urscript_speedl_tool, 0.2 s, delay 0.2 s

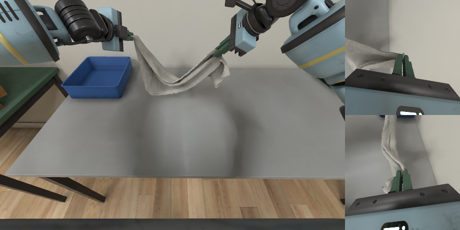R 156 199 465, -40 77 49, 15 -47 87, 5. L -162 180 556, 30 42 86, 8 -90 42, 5. Base. Head 0 49. Camera 518, 0 75 66, 100 0 0

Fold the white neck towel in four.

speedl(in_tool([-0.050, 0.024, -0.055, 0.00, 0.19, -0.18]), a=5) # right
rq_move(239) # right
speedl(in_tool([0.019, -0.012, -0.056, 0.24, -0.10, -0.10]), a=5) # left
rq_move(255) # left
set_base([0.000, 0.000, 0.00])
set_head([0.00, 0.00])
